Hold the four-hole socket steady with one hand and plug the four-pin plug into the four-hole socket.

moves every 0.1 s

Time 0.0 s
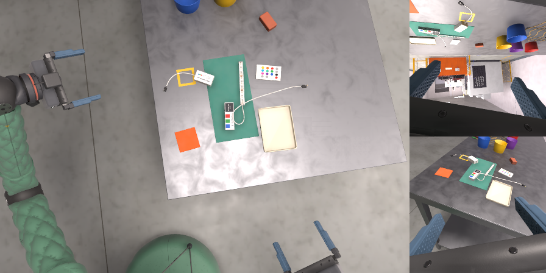C582 R561715216466542584578463550110e608795104 L429704318577551540470474592110e348778235

R500499498 L500498498
R501499501499501500500 L501499498500501501500
R501500504498503501500 L502501499501502503500
R502502511497505502500 L504504500502504505500
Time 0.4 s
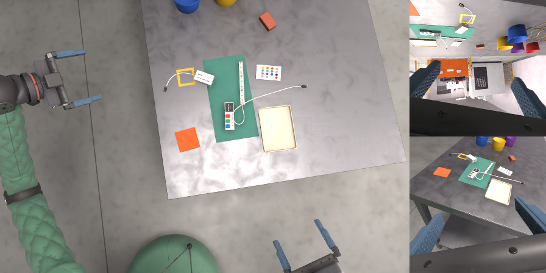C582 R561716217468543584580465548110e608794105 L429704318576553538472473592110e348778236

R504504518495508502500 L507506500502507508500
R506505524493511503500 L510508500503509510500
R507507529492514504500 L512511500503511512500
R507507532492515504500e492494534 L513512499503513513500
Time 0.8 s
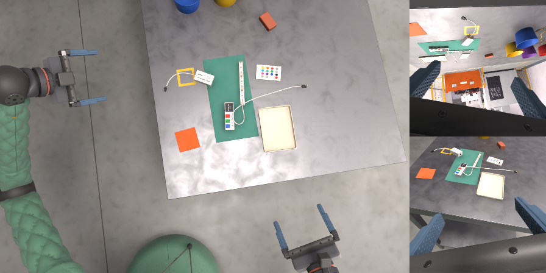C582 R564719229480551584589474537110e607792114 L434709319572563530490466594110e345772238

R508506533492516504496 L513511499503514514496
R509506533492517504500 L513512500503515513500
R508506534493517504493 L513512500503516513493
R508506533494517504500 L512512499502515512500
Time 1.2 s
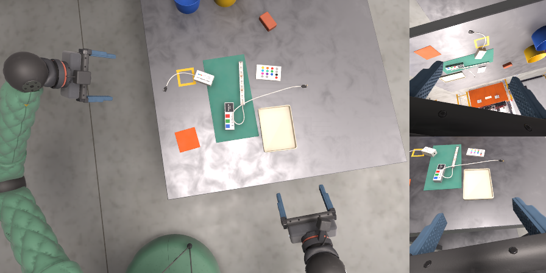C582 R567722244496559580597483518103e604788128 L439715319564575518518463591103e341761243

R508506533494518504496e501481527 L513511500502515511496
R508505533495518503500e515469521 L513512500502516511500
R509505532496518503496e522461518 L513512500502517511496
R509505533496518503500e522458519 L513512499501517510500
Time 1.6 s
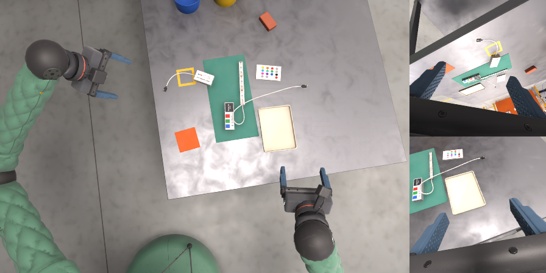C582 R571725259513566574599488493095e609777137 L445721320554584505545466583095e339750249

R509505533496518503496e518456522 L513511499500517509496
R508504532497518503500e514456523 L512511500500517509500
R508504532498518503496e511456524 L512511500500518509496
R509504533498519502500e508454526 L512511500499518508500
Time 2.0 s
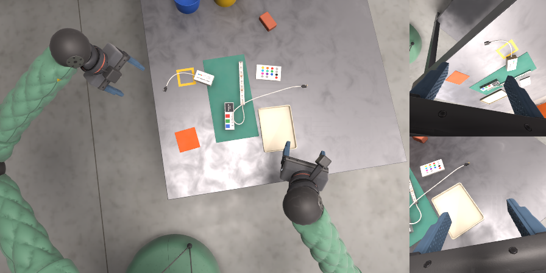C582 R574728273529570565594491467087e615758146 L450727321542591492568474568087e339736255

R509505533498519502496e504454528 L512511500498518508496
R508505532499518501500e500456528 L511511501498518507500
R507505531500518501496e496456529 L512511500498518507496
R508505531500518501500e492457530 L512510500497518506500
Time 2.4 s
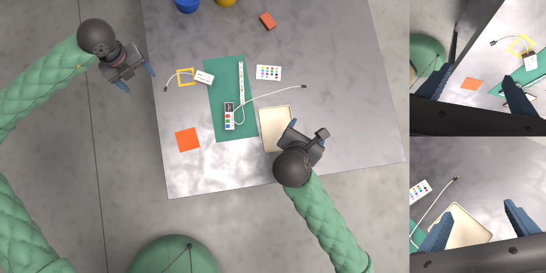C582 R578731288545571554582492443079e617739157 L456733322528594480586485548079e340716261

R508505530501517500500e489458530 L510509500497517505500
R507506531501518500496e484458532 L510510500496518505496
R507506531502518500500e479459534 L510511500496518505500
R507506531502518499496e474461535 L511511501495518504496
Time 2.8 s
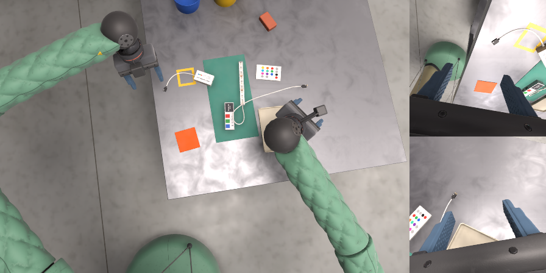C582 R581735302558570541564493423071e612721169 L460738323514594468597494525071e346683267

R507508530502518498500e470465534 L511512500494518503500
R506509531503518498500e464467536 L511511501494518503500
R506511530503518498500e459470536 L510512501494518503500
R505512528503518497500e452475538 L509512500493518503500
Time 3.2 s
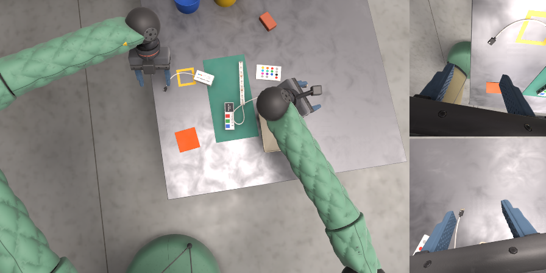C582 R585740315570567526540494409071e600706182 L464744324499591458600500498071e362665273

R505513527504517497500e448489537 L509512500493517503500e547485521
R504514524504515497500 L508511500493515502500e544492519
R503518520504514496500e445512532 L507511500492515501500
R502516515503512496500e447506528 L505507501493513501500
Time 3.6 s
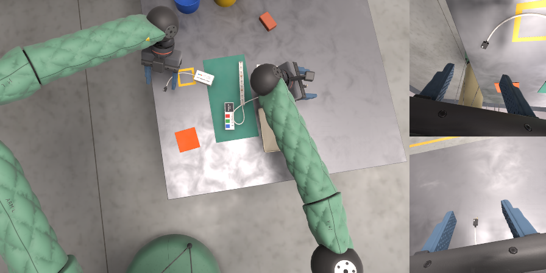C582 R587747325578562513518497402071e581703194 L468749325486585449597501475071e377660280

R501514511503510497500e450506524 L503507499495510501500
R500510506503507498500 L502506498496507501500
R499506503502505498500 L502502499497505500500
R500504500 L501500499
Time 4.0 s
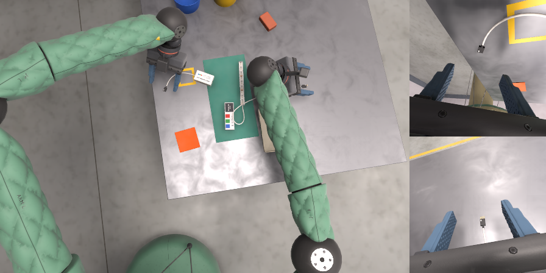C582 R587751329581559507508500400071e570704200 L469752325481582446594500466071e384659283

R499502499 L499499499500501500500
L499498498
hold
hold
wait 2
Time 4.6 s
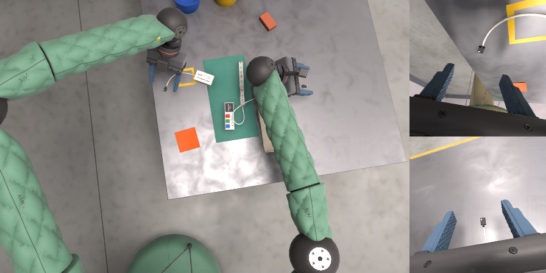C582 R587752329581559507509500400071e569705200 L469752325480582446594500466071e385659283

L499497498
L499496497
hold
hold
hold
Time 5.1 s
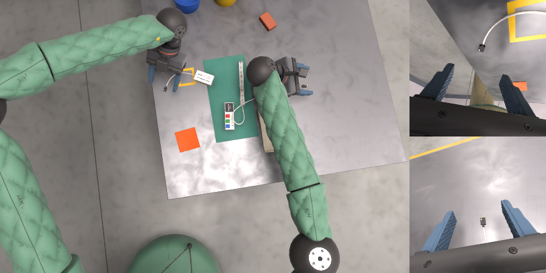C582 R587752329581559507509500400071e569705200 L469752325480582446594500466071e384659283

R500502498501501500460 L500502499500500500460
R500506498501502500460 L500506500500500500460
R500510497500502500460 L500510500500500500460
R500512497500502500477 L500512500500501500460
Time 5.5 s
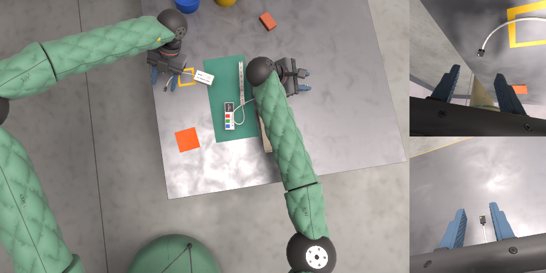C582 R587755329581559505507500400031e567706201 L469755325480582446594500466043e385660283

R501513497500502500500 L499513499
R500513497500502500500 L499512498
R499511497 L500510498
R499507498 L500507498
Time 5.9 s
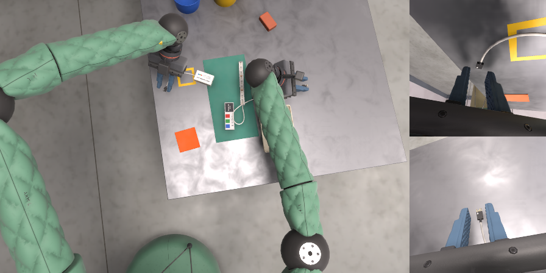C582 R587761329581559503504500400024e564710202 L469761325480582446594500465025e387661284

R500502498 L500503498
hold
hold
R500498497
hold
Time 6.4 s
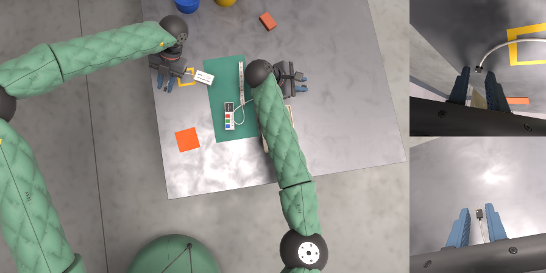C582 R587762329581559503504500400024e564710202 L469762325480582446594500465025e387662285

R500500497 L499499499
R500502497500500501494 L499501499501500500493
R500502497
L500500498
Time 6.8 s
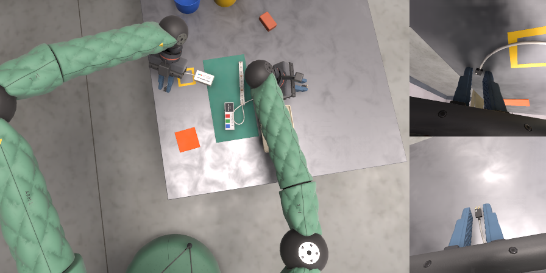C582 R588763328581559503504500400018e564711202 L469763325480582447594500465018e387662285

R499499497500500500482 L500499498500500500482
hold
R500499498
hold
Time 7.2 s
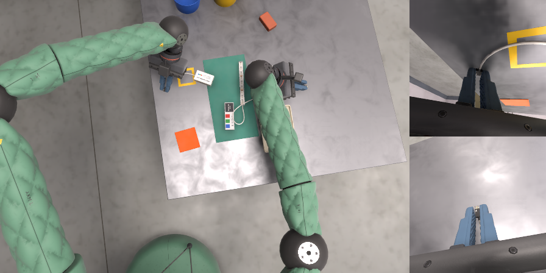C582 R587763328581559503504500400009e564711202 L469763325480582447594500465009e388662285

hold
hold
R499495497
R498490497
R494484497500497502500
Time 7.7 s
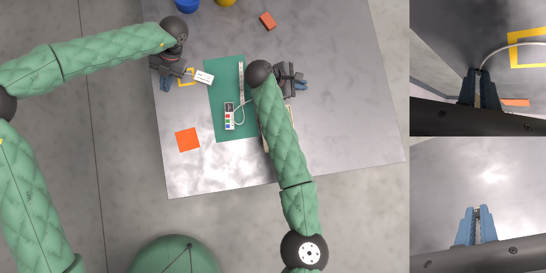C582 R587761328581559503504500400009e565710201 L469763325480582446594500465009e388662285

R487480497498493504500
R480479495497488506500
R473481493496485507500
R469485491496483507500
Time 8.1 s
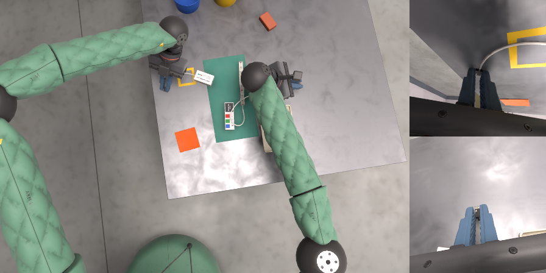C582 R579754327575565513520497402009e574705198 L469763325480582447594500465009e388662285

R466489491496483507500
R465492490497482507500
R465493490497482507500
R464494489497481506500
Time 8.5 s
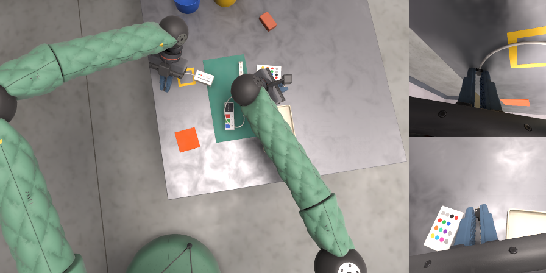C582 R565751323563573528544495411009e584702193 L469763325480582446594500465009e388662285

R464496489498481505500
R464497489499481505500 L500497499500498500500
R465497490499481505500 L500496499501496500500
R463498490499481504500 L501495498502492500500
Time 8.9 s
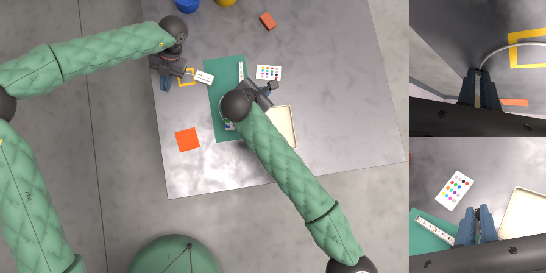C582 R550749319548577541567497426009e590702189 L469763325481582446595500467009e387662285

R463499489500481504500 L501494498502488500500
R462499489501480503500 L502494498502486499500
R464500489501480503500 L503493498501486499500
R463501489501480502500 L504493498501485500500
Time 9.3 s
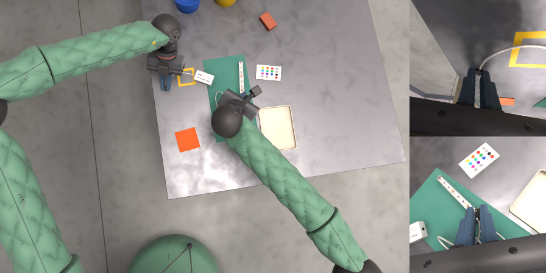C582 R534750315531579553586501448009e595704186 L470761325492584446599500485009e382663283

R464501490502481502500 L504495499501485500500
R462501491503481502500 L505495499501485499500
R463502492504481502500 L505495498500485499500
R463502492505481501500 L506496498500485500500
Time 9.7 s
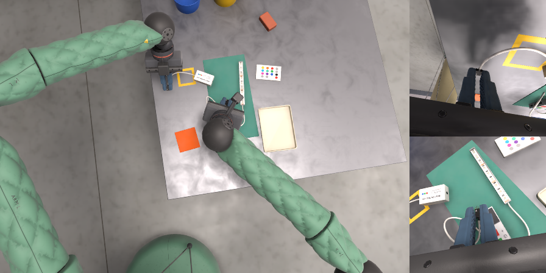C582 R519751312514577562596504474009e597707184 L472760325504584446600500507009e377664281

R463503493505481501500 L506496498499485500500
R463503494506481501500 L506496499499485499500
R462504495506481500500 L506497499499485499500
R463505498507481500500 L505497498499487500500
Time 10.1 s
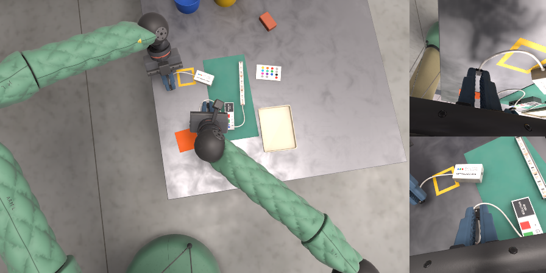C582 R503753310495572570600505502009e597712184 L475759325516583447596500529009e373666280

R463506500507482500500 L504497498498489500500
R465507503508483500500 L503497499499492499500
R467506507509483500500e487512508 L502498499499495499500
R472506510508485500500 L500498498500498500500
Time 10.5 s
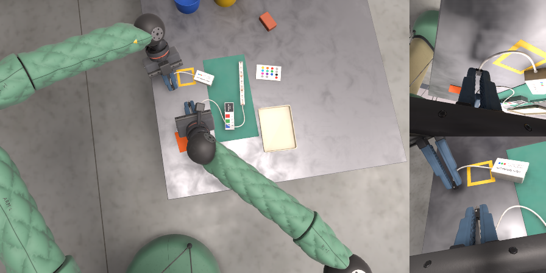C582 R488756312477564574596503527009e593717185 L476759325523582448591500540009e370667279

R476504513508487500500
R483503514506491500500
R487502513504494500500
R492500509
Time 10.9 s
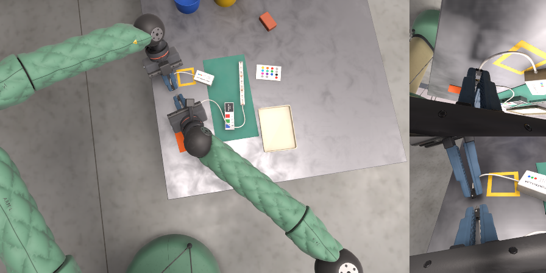C582 R480759318466558575591500541009e589719188 L476759325523582448591500541009e370667279

R496499505
hold
hold
R500499499
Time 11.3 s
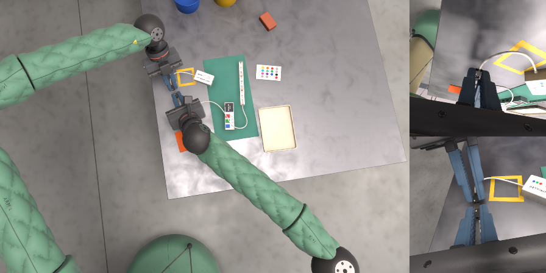C582 R479759320466557575591500541009e587720189 L476759325523582448591500541009e370667279

R500499499 L500498499
hold
hold
R500497498
R500496497
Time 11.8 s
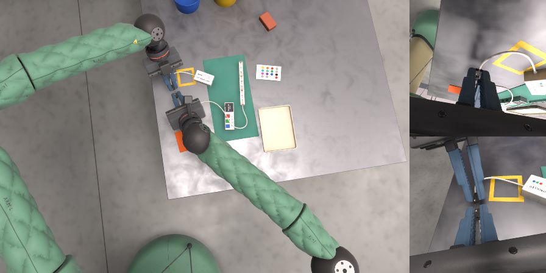C582 R479759320466557575591500541009e587720189 L476759325523582448591500541009e370667279

hold
hold
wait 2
R499499499
R499499500
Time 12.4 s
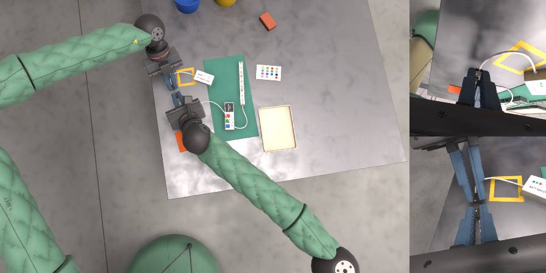C582 R479759320466557575591500541009e587720189 L476759325523582448591500541009e370667279

R499498500
R499498500
R499498500
Re493497505
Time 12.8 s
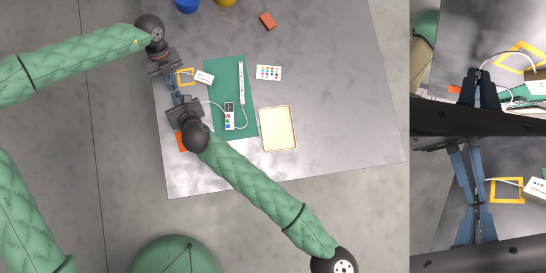C582 R478759320466557575591500541009e586720190 L476759325523582448591500541009e370667279

hold
R500498499500500499500
hold
hold
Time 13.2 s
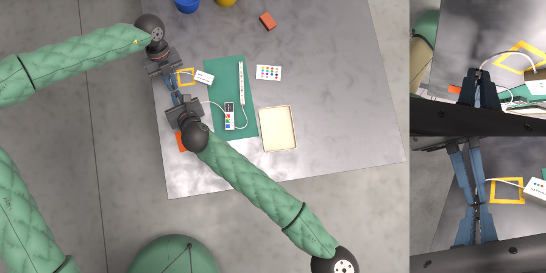C582 R478759320467558575591499541009e586718190 L476759325523582448591500541009e370667279

R500498500
R499498502
R498498503
R498498503
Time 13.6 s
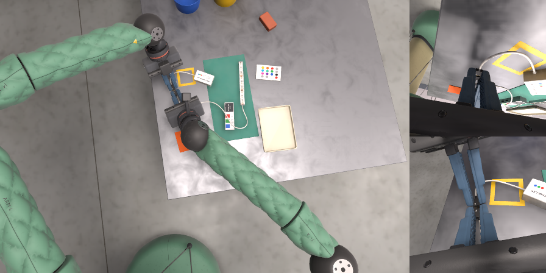C582 R478759322467558574591499541009e585718190 L476759325523582448591500541009e370667279

R497498503
R497498504
R497498505 L500498496499500500500
R497498506
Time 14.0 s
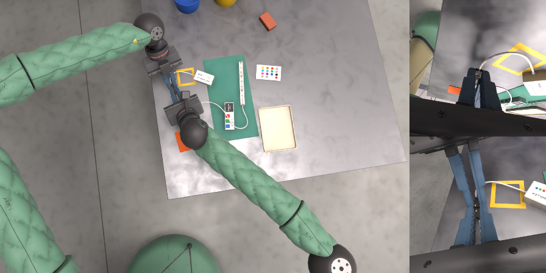C582 R477758323467559574591499541009e584717191 L476759326523583449591500541009e370667279

R496498506 L501498495
R496499506
hold
hold
hold
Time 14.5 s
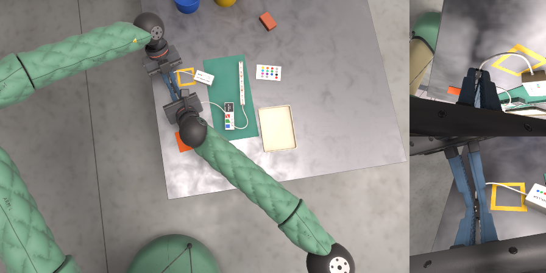C582 R477758324467559574591499541009e583717192 L476759326523583449591500541009e371667279

R498498501
R499498499
R500499498501500501500
R500499497
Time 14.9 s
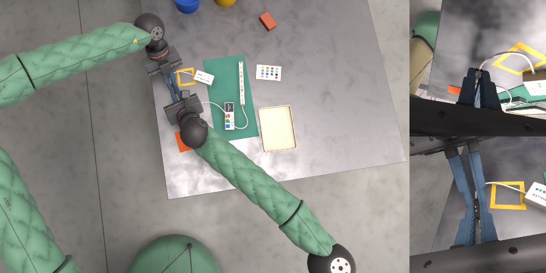C582 R478758323467558574591500541009e584717191 L476759326523583449591500541009e371667279

R500499496
R501498496
R501498496
hold
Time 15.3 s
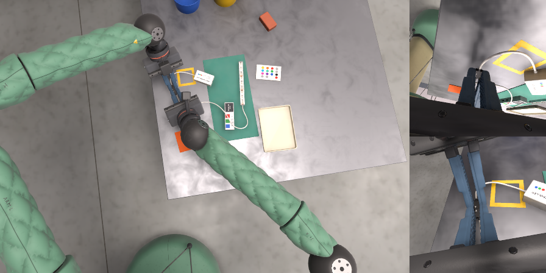C582 R478758322466558574591500541009e585718191 L476759325523582448591500541009e371667279

hold
R500498498
R500499498 L499498499
R500501498 L499500499
R500503498 L499502499
R500505499 L499504499
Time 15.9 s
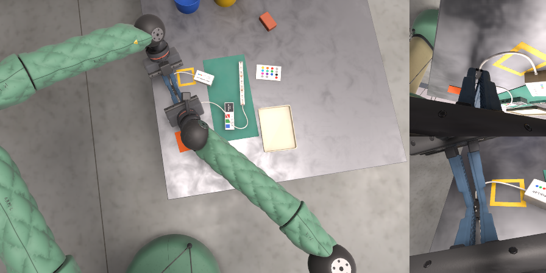C582 R478759322466558574591500541009e585719191 L476760325523582448591500541009e371667279

R500506499 L499505499
R500506499 L499505498
R500504499 L500504498
hold
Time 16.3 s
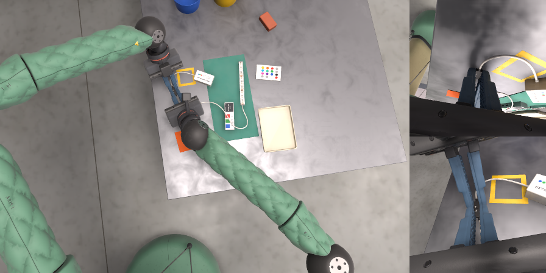C582 R478762322466558574591500541009e584721191 L476763325523582448591500541009e372668280

hold
hold
R499499498 L499498498
R499499499500500500517 L499498498500500500517
hold
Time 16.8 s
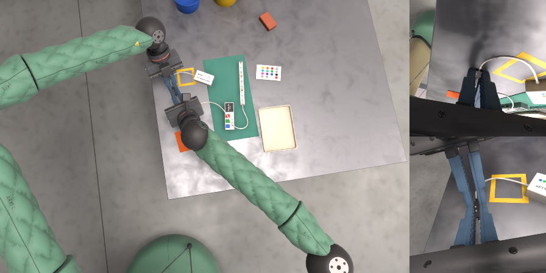C582 R478763322467558574591500541009e584721191 L476763325523582448591500541009e372668280

R500498499
hold
R500497497501500500514 L500496499500500500514
R502490494e500495501 L498488501
